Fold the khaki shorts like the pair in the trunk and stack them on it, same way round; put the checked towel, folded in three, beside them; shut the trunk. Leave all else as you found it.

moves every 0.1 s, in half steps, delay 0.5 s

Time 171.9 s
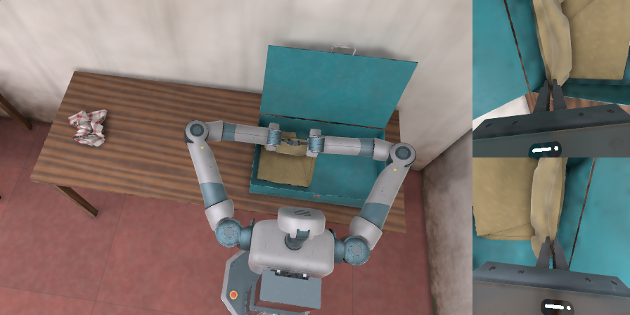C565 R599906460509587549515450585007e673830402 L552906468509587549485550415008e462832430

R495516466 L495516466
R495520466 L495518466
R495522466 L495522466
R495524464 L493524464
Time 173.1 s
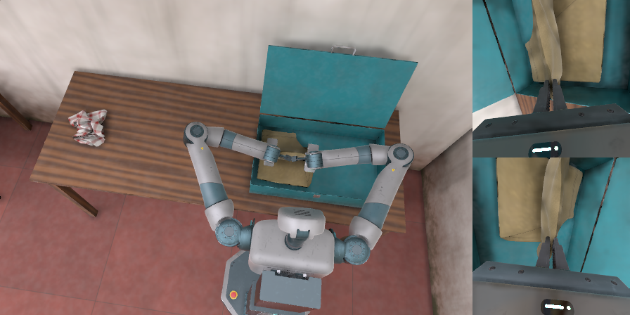C565 R596915443508587549515450585007e672836404 L549915452509587549485550415008e462838431

R495544460 L495544458
R495544460 L495544460e512534506
R495542462 L495542462
R495538466 L495538466
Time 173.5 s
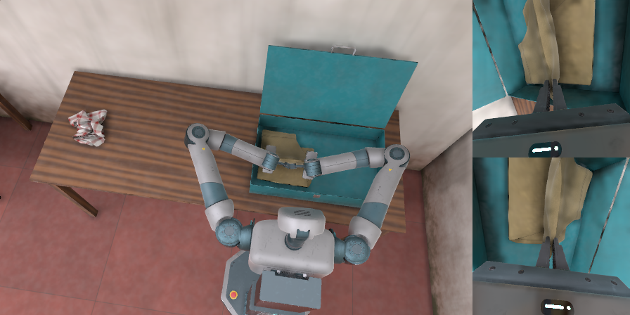C565 R595922437508587549515450585007e671842405 L548922445508587549485550415008e463843432

R495534468 L495534468
R495530472 L495532472
R495528472 L495528474
R497526476 L495526476
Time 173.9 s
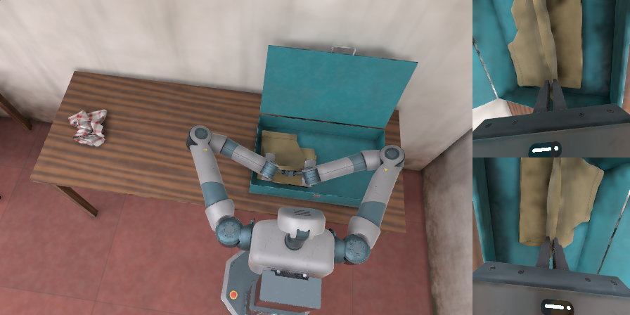C565 R594930431508587549515450585007e669847407 L547930439508587549485550415008e465849433

R497524478 L495522478
R498516484 L498514484
hold
hold
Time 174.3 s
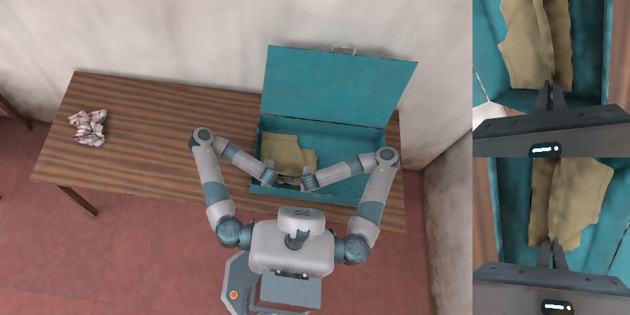C565 R593936426509587549515450585007e667853408 L546936434508587549485550415008e467855434

hold
R500502494498500500500 L500502494498500500500
R500506490494500500500 L498506492496500502500
R500508490492500502500 L498508490492500502500
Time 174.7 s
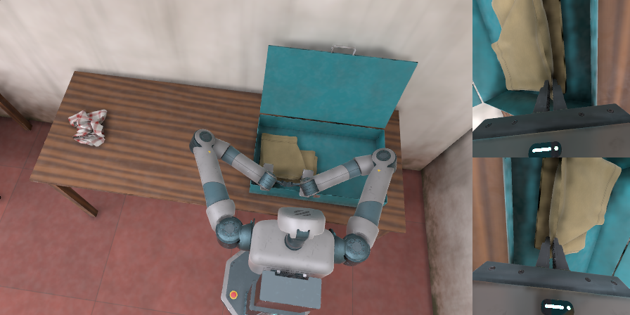C565 R593939423508587549515450585007e666856408 L546939431508587549485550415008e467858434

R500506490492500502510 L498506490492500502509
R500504492490500502500 L500502492490500502500
R500502494490500502500 L500500494490500500510
R498498496490500502496 L500500494490500500505
R498498498490500502504 L500500496490500502500
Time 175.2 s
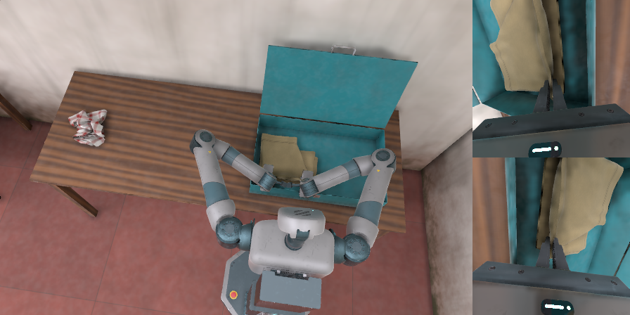C565 R593940422508587548515452586007e666857408 L546940431508587548485549414008e467858434

R500498498490500502500 L500498496490500502507
R500498498490500502507 L500496498490500502514
R500496496490500502500 L500496496490500502500
R498494496490500502500 L500496496490500502500
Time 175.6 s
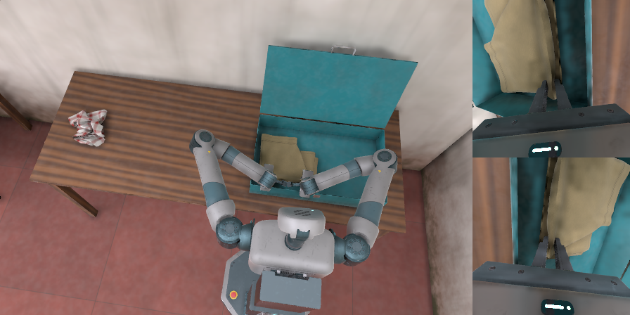C565 R593941421507590543515456589014e668856407 L546941430507590543485544411018e466857433

R498492494490500502500 L498492494490500502500
R498488492492500502500 L498488494490500500500
R500482490492500500500 L498480490492500500500e496474500
R500474486492500500500e504472498 L498474486492500500500e498472500
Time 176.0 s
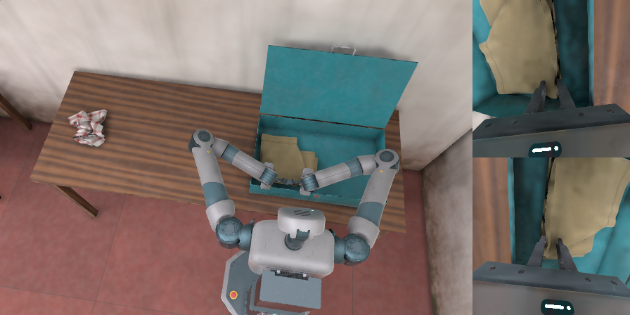C565 R593941421506592538516462591028e669855407 L546941429506592538484538409029e465856433

R498466486492500500500 L498466484492500502500
R498460484492500502503 L498462484492500502500
R498460486492500502500 L500460486492500502500
R500458488492500502505 L500458488492500502507
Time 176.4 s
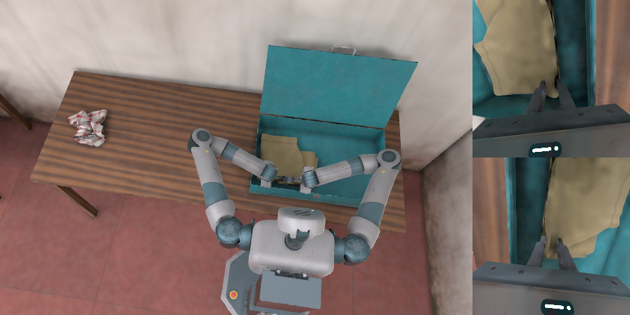C565 R592940421505594533516467593028e670853406 L545940429506594532484533407029e464853433

R500456492492500502500 L500456492492500502500
R500456494490500502506 L500456496490500502506
R500454500488500502500 L500454500488500502500
R500452502486500502506 L500452502486500502506
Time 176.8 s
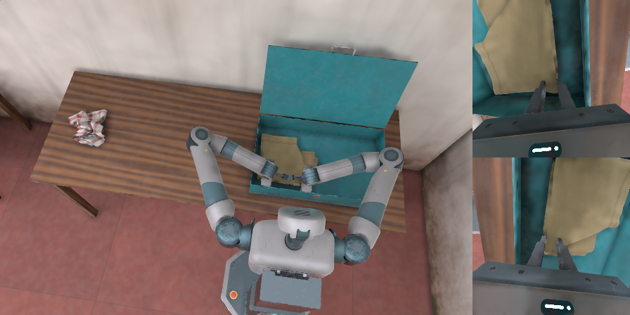C565 R592935418505596528516471594031e671847406 L545935427505596528484529406028e464848433

R500450506486500502500 L500448506486500502500
R500446508488500502505 L502446508488500502505
R502444512488500502500 L502444512488500502500
R502440514488500502506 L502442514488500502506
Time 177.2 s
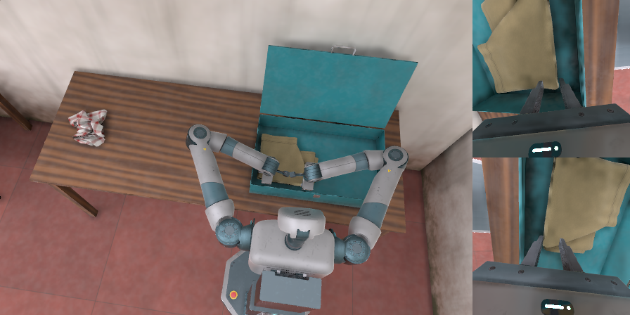C565 R592928417504597523517476596042e672842404 L545928426504597523483524404042e463842432

R502440518486500502500 L502440518488500502500
R503436520488500502506 L505436520488500502506
R503434524488500502500 L505434524488500502500
R505432526488500502505e498464492 L505432526486500502505e504464494
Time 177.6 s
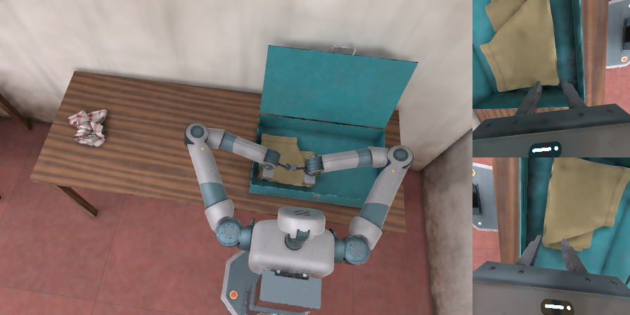C565 R592920419502599516517484597053e674836403 L545920427502599516483516403053e462837431

R505430528488500502500 L505428528486500502500
R505432528488500502500 L505430528488500502500
R503448520492500500500 L505448520
L502472510496500500500
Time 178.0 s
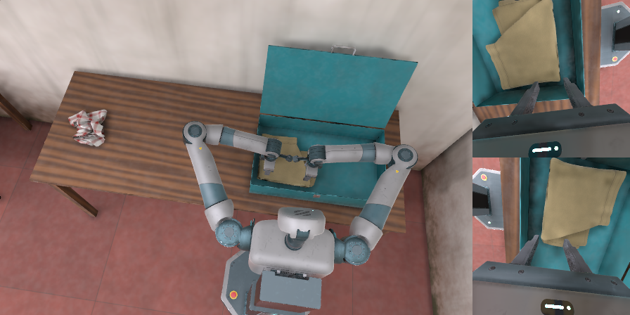C565 R593910422501600508517491598065e675831401 L546910430501600509483509402065e461831430

hold
R500496498500500500500
hold
hold
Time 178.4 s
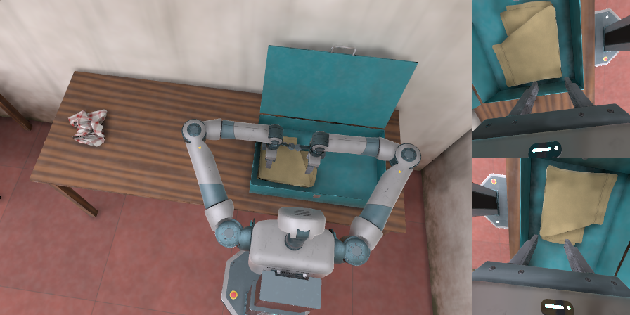C565 R593899427500600501517499599070e674826400 L546899435500600501483501401070e462826429

hold
hold
R500500500 L500500498
hold
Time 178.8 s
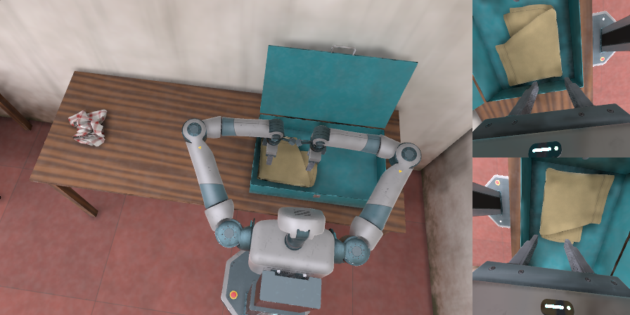C565 R594897428500600500517500599070e674825400 L546897436500600500483500401070e462825429

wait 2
R500498498500508500500 L490500500500492500500
R502498498500514500500 L482500500500486500500
R506498498500522500500 L470502503500478500500
R508498498500524500500 L466502505500474500500
R508498498500528500500 L462502505500470500500
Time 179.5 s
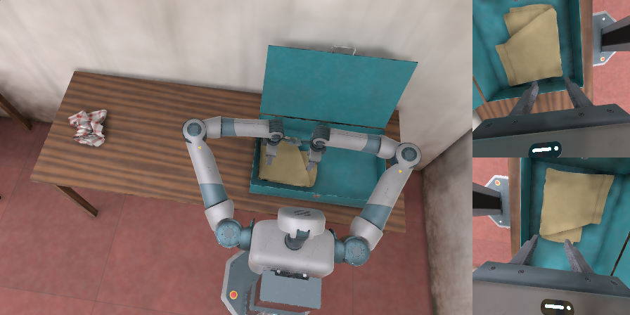C565 R594897428500600500517500599070e674825400 L547897436500600500483500401070e462825429

R510496498500530500500 L460502505500468500500
R510496498500534500500 L456502505500466500500
R512496498500536500500 L452502507500464502500
R512498498500538500500 L450504507500462502500e459500481
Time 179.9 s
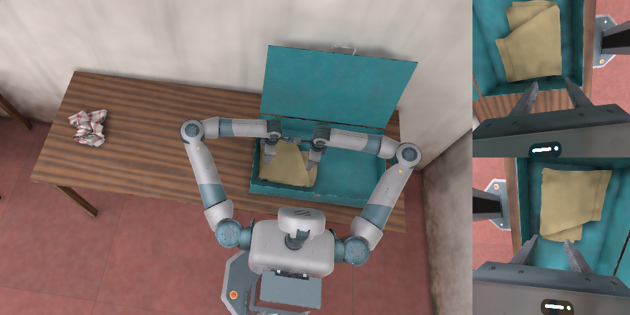C565 R594897428500600500527500596070e674825400 L543897437500600500493500400070e458826427

R512498498500540500500 L448504507500460502500
R512498498500540500500 L448504507500458500500
R512496498500542500500e506490492 L446502509500456500500
R512496500500542500500 L444504510500456500500
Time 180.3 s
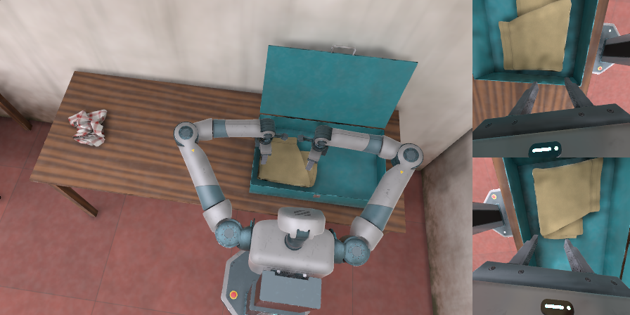C565 R596896428500600500544500590070e676824399 L536898438500600500512500401070e452827425

R512496500500544500500 L442504510502456500500
R514498500500544500500 L442504510502454500500
R514498498500544500500 L442504510500454500500
R514496498500544500500 L442504510500454502500
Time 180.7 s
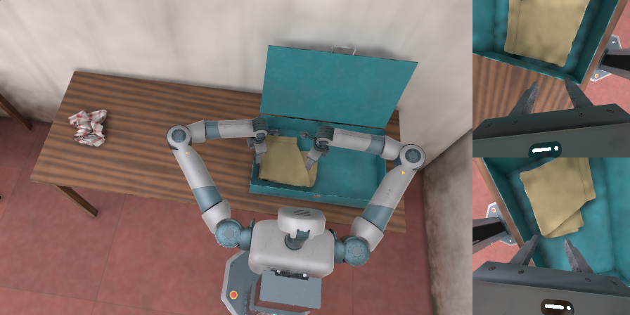C565 R598896428500600500563500577070e677823397 L527899440500600500535500406070e444827421

R514496498500544500500 L442504510500454502500e461504473
R514496500500544500500 L442504510500456502500e461502471
R514496500500544500500 L444504508500456500500
R514498498500542500500 L446504507500458500500
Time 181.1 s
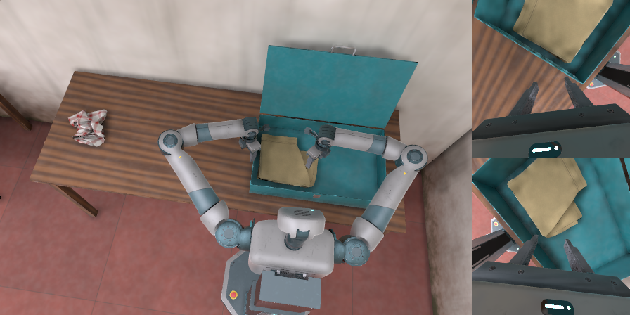C565 R600896429500600500581500559070e678822396 L517900442500600500558500419070e436828416

R514498498500542500500 L446502507500458500500
R514498498500540500500e506490492 L448502509500458500500
R512496498500538500500 L450502507500460500500
R512496500500536500500 L454502507500462500500
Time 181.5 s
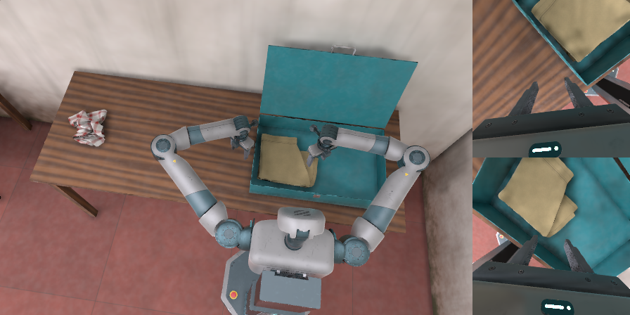C565 R602896429500600500593500537070e680821394 L508901443500600500577500436070e429829411

R510496498500534500500 L456502505500466502500
R510498500500532500500 L460502507500468502500
R510498498500528500500 L462502505500470502500
R510498498500526500500 L466502505502472500500
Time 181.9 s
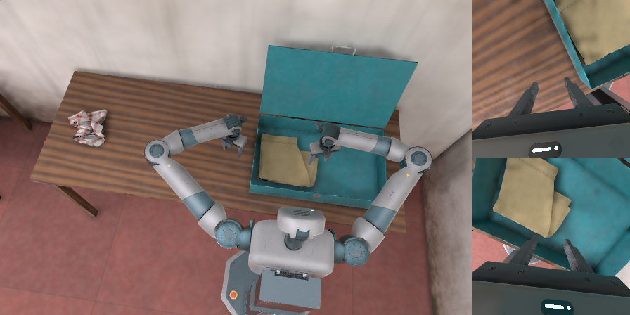C565 R604896429500600500599500514070e681819393 L499902445500600500590500456070e423831406

R508498498502522500500 L470502503502476500500
hold
R504498498500508500500
L498498498
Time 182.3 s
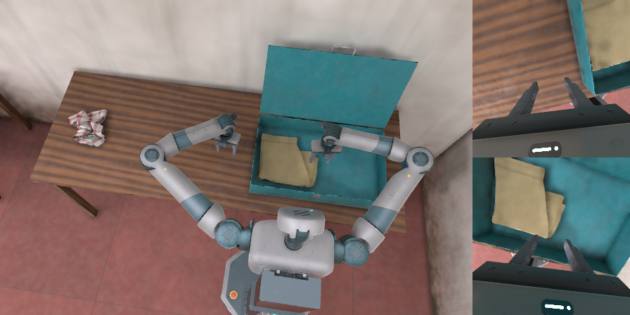C565 R606895429500600500600500495070e682818392 L492902446500600500597500474070e420832402

hold
hold
L502498498
hold
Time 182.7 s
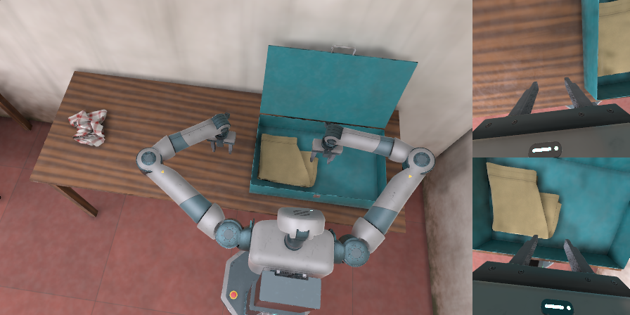C565 R606895429500600500599500486070e682818391 L488903447500600500599500485070e417833399

hold
R502498496 L504496498
hold
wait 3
B500501500
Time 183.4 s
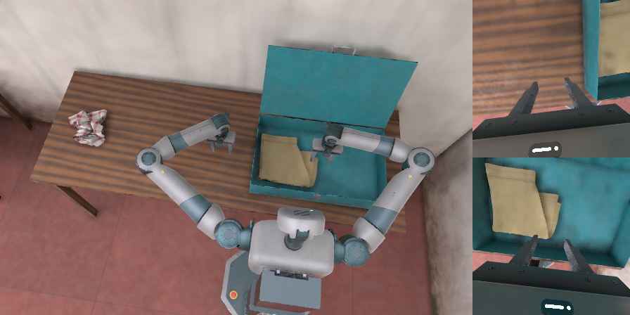C565 R607895429500600500599500485070e682818391 L488903447500600500599500485070e417833399

B500505500
B500512500
B501519500
B501525500
B501530500
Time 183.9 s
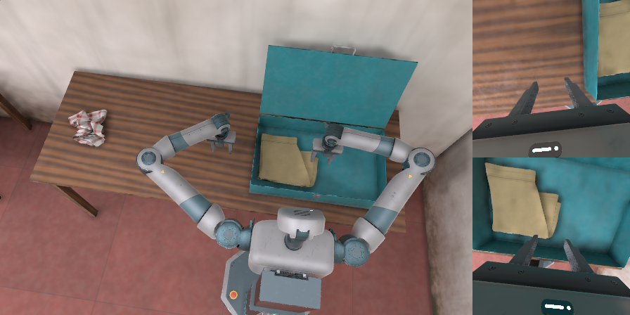C565 R607895429500600500599500485070e682818391 L488903447500600500599500485070e417833400

B501536500
B502542500
B502547499
B502552499
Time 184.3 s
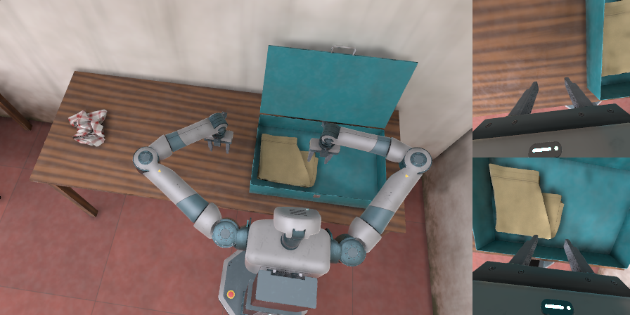C565 R600895430500600500599500485070e676818392 L482902448500600500599500485070e410833401

B501557500
B502561500
B502565500
B502568500
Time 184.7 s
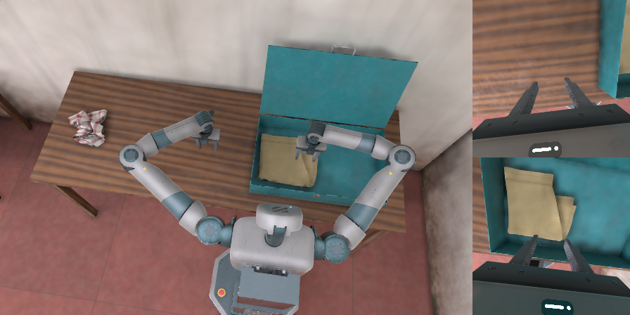C565 R584895433500600500599500485070e659818395 L465902451500600500599500485070e394833404

B502571500
B503573500
B503575500
B502576500
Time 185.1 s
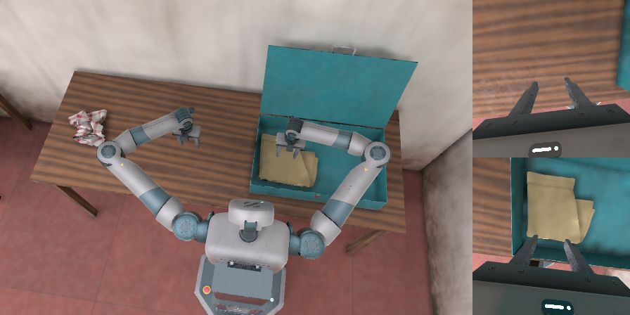C565 R559895437500600500599500485070e635818400 L441902456500600500599500484070e370833409

B502577500
B502577500
B503577499
B503576499
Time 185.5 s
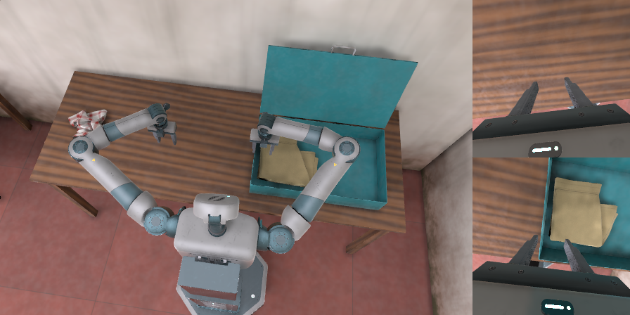C565 R530895443500600500599500485070e605818405 L411903461500600500599500484070e340833414

B503575500
B502573500
B502570500
B502567500
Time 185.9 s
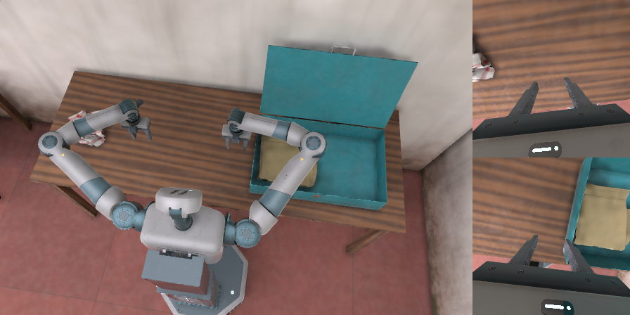C565 R498895449500600500599500485070e574818411 L380903467500600500599500484070e309833420

B502564500
B502560500
B502556500
B502551500
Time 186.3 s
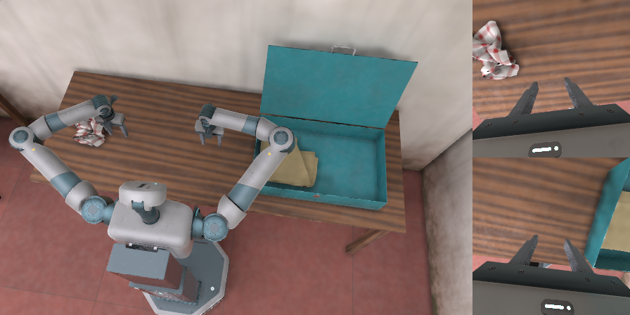C565 R468895454500600500599500484070e544818416 L350903473500600500599500484070e279833426

B501547499
B501541500
B501535500
B501529500
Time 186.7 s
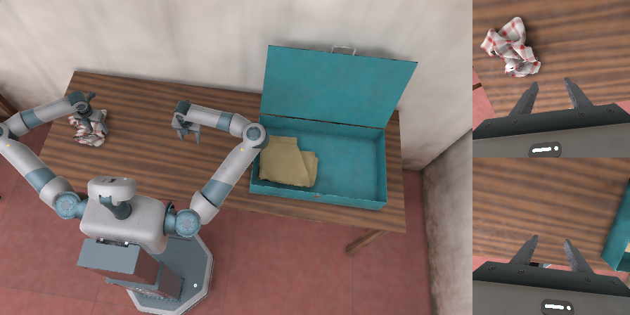C565 R443895459500600500599500485070e519818421 L325903477500600500599500484070e254833430

B501523500
B501517500
B500511500
hold
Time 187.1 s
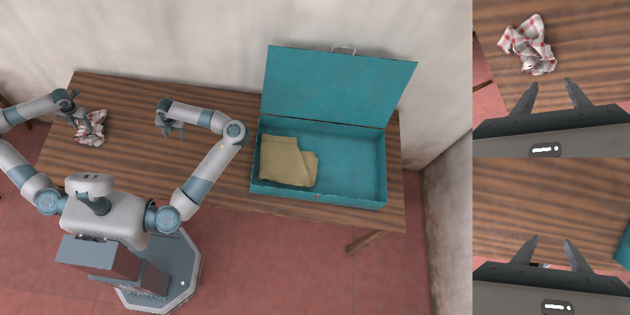C565 R426895462500600500599500484070e502818424 L307903480500600500599500484070e237833434

hold
hold
hold
hold
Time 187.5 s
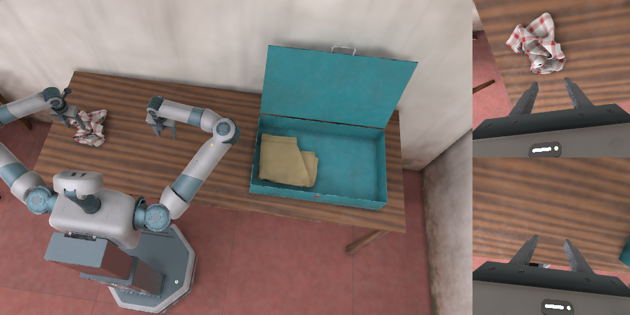C565 R418895464500600500599500484070e494818425 L300903482500600500599500484070e229833435

hold
L500498498
hold
hold
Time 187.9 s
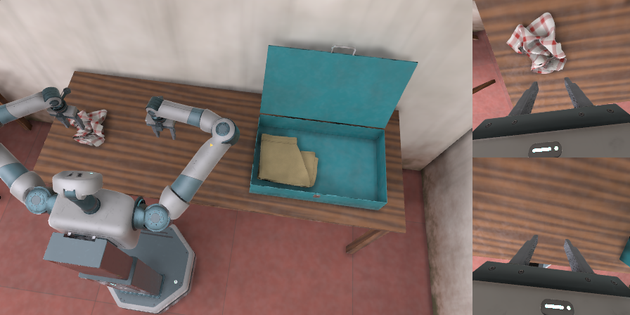C565 R419895463500600500599500484070e494818425 L300902482500600500599500484070e229833435

L498502502500508500500
L492506508500514500497
L486510514500522500500
L484510518500526500500
L485512520500530500500
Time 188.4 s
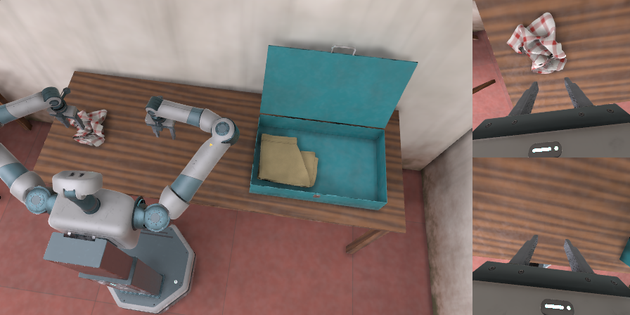C565 R418895463500600500599500484070e494818425 L300903482500600500599500484070e229833435

L483512524500532500500
L481514525502534500500
L479516527502536500497
L479518529502538502500
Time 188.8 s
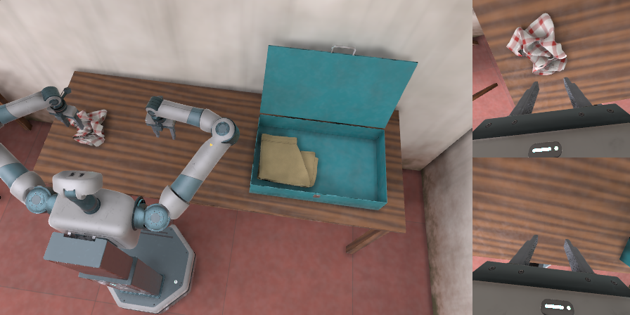C565 R418895463500600500599500484070e494818425 L298904484500600500597500474067e228834435

L477518529500540502500
L477518531500542502500
L475518533500544500500e506506508
L475520533502546500500
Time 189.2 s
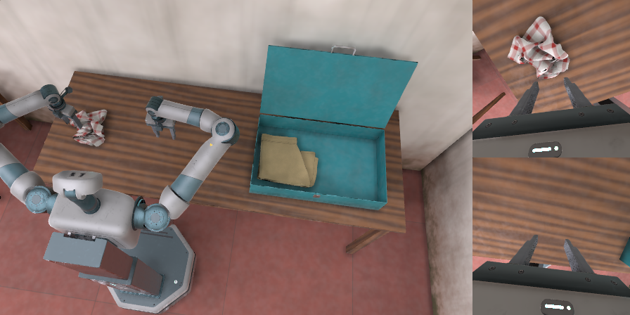C565 R418895463500600500599500484070e494818425 L295907489501600500590500456064e228836435

L473520535502546500497
L473520535502546500500
L473520535500546500500
L475520535500548500500
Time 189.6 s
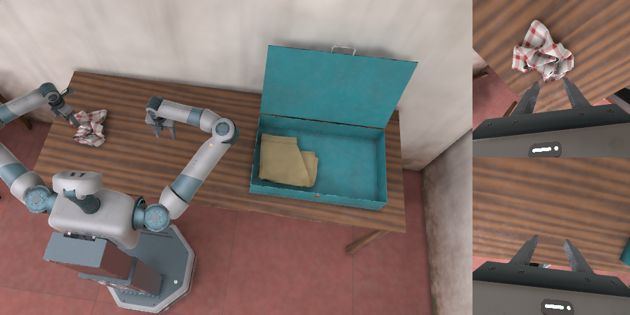C565 R418895463500600500599500484070e494818425 L291910494500600500577500436064e229838436

L475522535502548502497
L473522535502546502500
L473520535502546500500
L473520533500546500500e512506514
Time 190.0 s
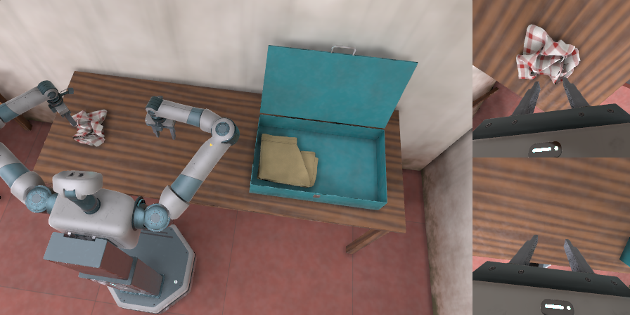C565 R418895463500600500599500484070e494818425 L286914500500600500557500418061e229840436

L475520533502546500500
L475518533502544502500
L477516531502542502496
L477516531502540500500
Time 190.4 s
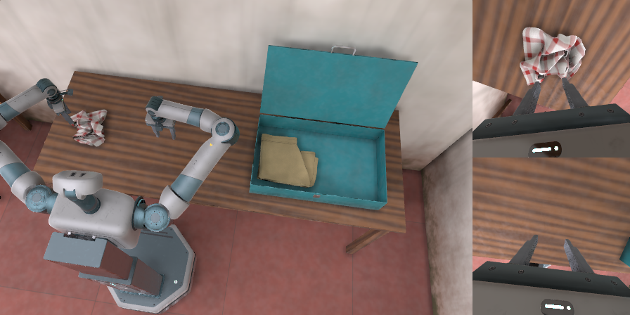C565 R418895463500600500599500484070e494818425 L282918506500600500533500406058e230842438

L479516529500540500495
L479516527500538500500
L481514525500536500500
L483514522502532502500
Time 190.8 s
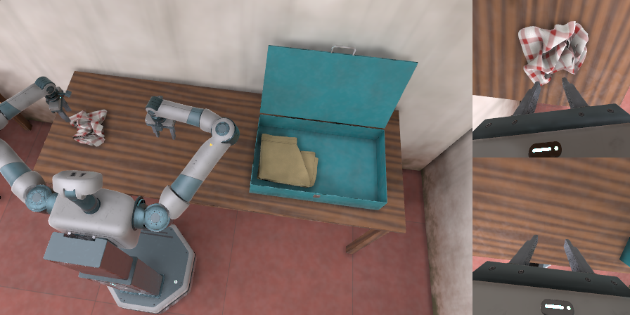C565 R418895463500600500599500484070e494818425 L277922512500600500508500400058e232843440

L485512522502530502497
L487510520502526502500
L486508516500522500500
L490506510500516500500
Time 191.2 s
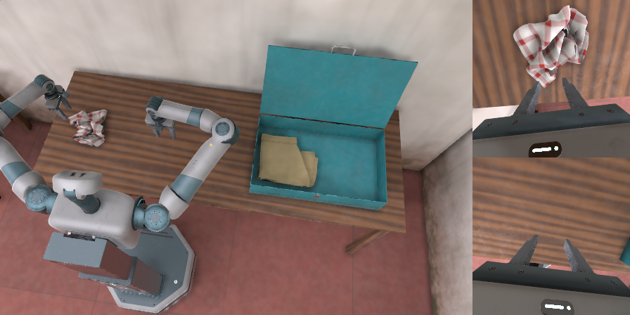C565 R418895463500600500599500484070e494818425 L273925516500600499486499401054e233845442

hold
hold
hold
hold
